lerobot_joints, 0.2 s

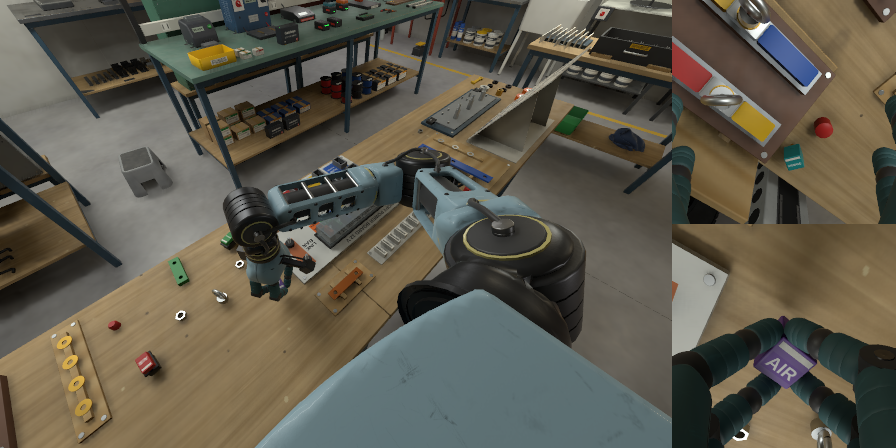R joints 58 47 -72 125 -111 97 132, 367 -135 944, 0 0 -100, -51 86 0, 0, tips 18 -8 130, 19 8 130, -19 11 131, -19 -10 130. L joints 132 99 -116 126 -86 106 -19, 336 398 1083, 0 0 -100, 68 -73 0, 112, tips 19 66 131, 19 -66 131, -19 -66 131, -19 66 131. Torso joints 752. Base. Head -45 51. Camera 107 -53 1447, 45 -45 -78, -70 -71 0
{"right_j1.pos": 58.1, "right_j2.pos": 46.9, "right_j3.pos": -71.8, "right_j4.pos": 124.6, "right_j5.pos": -111.0, "right_j6.pos": 96.7, "right_j7.pos": 132.0, "right_grip.pos": 0, "right_thumb_x.pos": 18.5, "right_thumb_y.pos": -7.8, "right_thumb_z.pos": 130.4, "right_index_x.pos": 18.6, "right_index_y.pos": 8.1, "right_index_z.pos": 130.5, "right_middle_x.pos": -18.6, "right_middle_y.pos": 11.4, "right_middle_z.pos": 130.7, "right_ring_x.pos": -18.6, "right_ring_y.pos": -9.6, "right_ring_z.pos": 130.4, "left_j1.pos": 131.8, "left_j2.pos": 99.4, "left_j3.pos": -116.1, "left_j4.pos": 125.5, "left_j5.pos": -86.1, "left_j6.pos": 106.1, "left_j7.pos": -18.7, "left_grip.pos": 100, "left_thumb_x.pos": 18.6, "left_thumb_y.pos": 66.1, "left_thumb_z.pos": 131.1, "left_index_x.pos": 18.6, "left_index_y.pos": -66.1, "left_index_z.pos": 131.0, "left_middle_x.pos": -18.6, "left_middle_y.pos": -66.1, "left_middle_z.pos": 131.0, "left_ring_x.pos": -18.6, "left_ring_y.pos": 66.1, "left_ring_z.pos": 131.0, "t1.pos": 752.5, "forward.pos": 0.0, "left.pos": 0.0, "turn_left.pos": 0.0, "pan.pos": -44.7, "tilt.pos": 50.8}

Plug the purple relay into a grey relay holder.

{"right_j1.pos": 63.5, "right_j2.pos": 48.9, "right_j3.pos": -67.9, "right_j4.pos": 125.6, "right_j5.pos": -103.1, "right_j6.pos": 100.9, "right_j7.pos": 130.9, "right_grip.pos": 0, "right_thumb_x.pos": 18.5, "right_thumb_y.pos": 7.1, "right_thumb_z.pos": 121.9, "right_index_x.pos": 18.6, "right_index_y.pos": -16.2, "right_index_z.pos": 115.6, "right_middle_x.pos": -18.6, "right_middle_y.pos": -12.4, "right_middle_z.pos": 116.7, "right_ring_x.pos": -18.6, "right_ring_y.pos": 13.8, "right_ring_z.pos": 116.4, "left_j1.pos": 131.9, "left_j2.pos": 99.3, "left_j3.pos": -116.0, "left_j4.pos": 125.5, "left_j5.pos": -86.0, "left_j6.pos": 106.2, "left_j7.pos": -18.7, "left_grip.pos": 100, "left_thumb_x.pos": 18.6, "left_thumb_y.pos": 66.1, "left_thumb_z.pos": 131.0, "left_index_x.pos": 18.6, "left_index_y.pos": -66.1, "left_index_z.pos": 131.0, "left_middle_x.pos": -18.6, "left_middle_y.pos": -66.1, "left_middle_z.pos": 131.0, "left_ring_x.pos": -18.6, "left_ring_y.pos": 66.2, "left_ring_z.pos": 131.0, "t1.pos": 751.6, "forward.pos": 0.0, "left.pos": 0.0, "turn_left.pos": 0.0, "pan.pos": -44.7, "tilt.pos": 50.8}
